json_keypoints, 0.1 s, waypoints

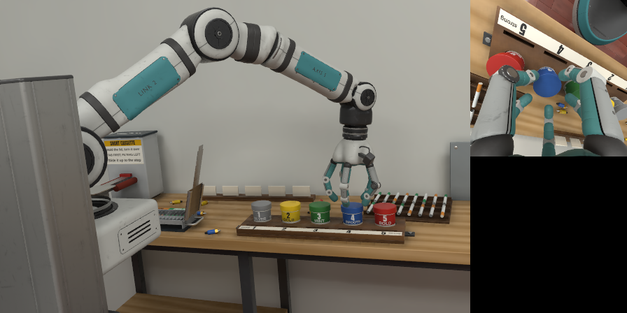R 561 -417 86, -2 10 -100, 44 89 8, 63, tips 0 -39 147, 38 -12 147, 23 32 147, -23 32 147, -38 -12 147. Base. Camera -590 -599 427, 91 38 -18, 37 -92 -9
{"arm": {"points": [563.5, -428.7, 205.4, 542.2, -454.3, 82.8, 579.2, -380.1, 89.1], "thumb": [0.0, -39.4, 146.7], "index": [38.0, -12.0, 146.9], "middle": [23.1, 32.0, 146.6], "ring": [-23.2, 32.4, 146.6], "little": [-37.8, -12.0, 146.6]}, "base": [0.0, 0.0, 0.000]}

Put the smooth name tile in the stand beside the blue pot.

{"arm": {"points": [581.8, -417.1, 232.5, 558.9, -424.0, 110.2, 605.2, -374.8, 117.5], "thumb": [0.0, -30.8, 146.7], "index": [28.2, -9.5, 147.0], "middle": [18.2, 25.4, 146.7], "ring": [-18.4, 25.9, 146.6], "little": [-29.6, -9.3, 146.6]}, "base": [0.1, 0.3, 0.000]}
